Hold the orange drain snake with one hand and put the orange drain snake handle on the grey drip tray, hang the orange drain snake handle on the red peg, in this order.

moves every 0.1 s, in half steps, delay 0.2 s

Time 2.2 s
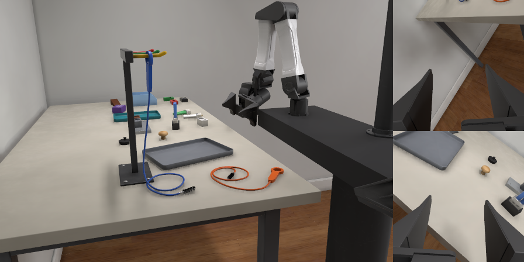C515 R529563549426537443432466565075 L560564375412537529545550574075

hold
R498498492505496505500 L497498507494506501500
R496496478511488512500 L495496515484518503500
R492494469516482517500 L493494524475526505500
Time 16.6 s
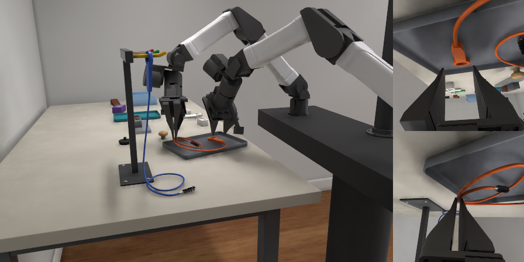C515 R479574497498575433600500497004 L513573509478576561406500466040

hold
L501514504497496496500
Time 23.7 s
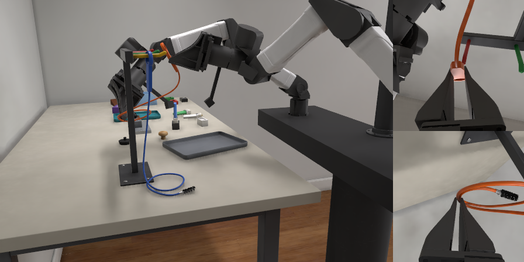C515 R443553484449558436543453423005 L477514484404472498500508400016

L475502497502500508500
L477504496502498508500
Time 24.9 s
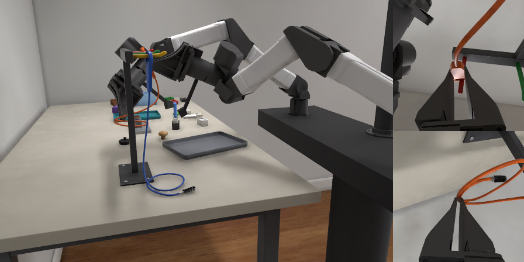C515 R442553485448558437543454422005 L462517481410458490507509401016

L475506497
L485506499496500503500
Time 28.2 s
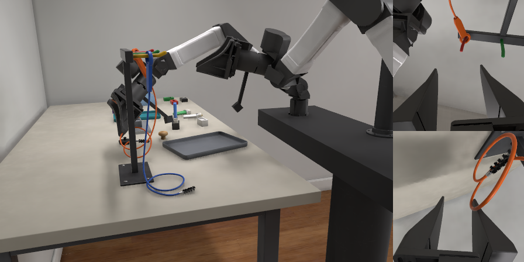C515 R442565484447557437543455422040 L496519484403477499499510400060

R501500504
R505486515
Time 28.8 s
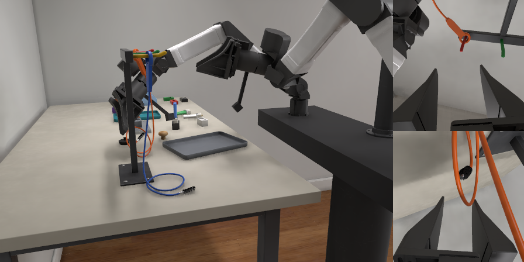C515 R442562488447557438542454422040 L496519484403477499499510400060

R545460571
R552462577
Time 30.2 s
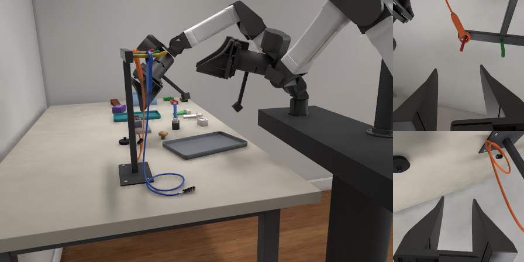C515 R455551509447557438542454421040 L496519484403477499499510400060

hold
hold
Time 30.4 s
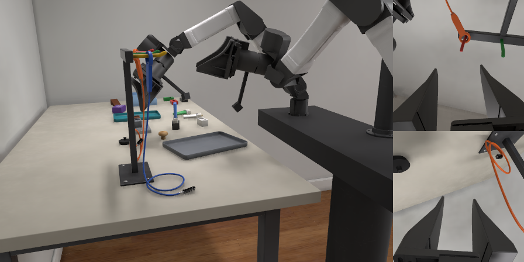C515 R455551509447557438542454422040 L496519484403477499499510400060

hold
hold
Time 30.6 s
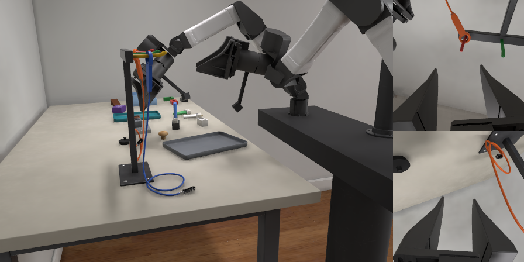C515 R455551509447557438542454422040 L496519484403477499499510400060

hold
hold
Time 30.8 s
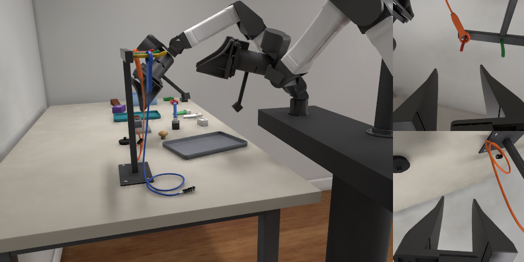C515 R455551509447557438542454422040 L496519484403477499499510400060

done
